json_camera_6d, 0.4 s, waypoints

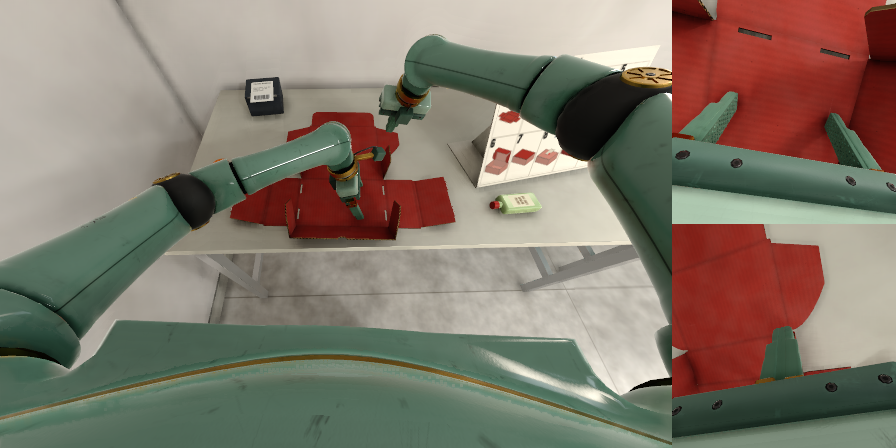R 152 -272 627, -11 17 98, 99 8 9, 0. L 64 -70 629, 35 46 82, -3 88 -48, 99. Base. Camera 536, 0 -48 -88
{"right": {"position": [0.152, -0.272, 0.627], "rotation": [0.060, -0.983, 0.176, 0.993, 0.078, 0.093], "gripper": 0.000}, "left": {"position": [0.064, -0.070, 0.629], "rotation": [0.937, -0.141, -0.320, -0.031, 0.878, -0.478], "gripper": 0.099}, "base": [0.000, 0.000, 0.000]}

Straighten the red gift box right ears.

{"right": {"position": [0.152, -0.249, 0.688], "rotation": [0.060, -0.987, 0.146, 0.994, 0.073, 0.086], "gripper": 0.000}, "left": {"position": [0.064, -0.065, 0.637], "rotation": [0.939, -0.137, -0.316, -0.031, 0.881, -0.473], "gripper": 0.100}, "base": [0.000, 0.000, 0.000]}
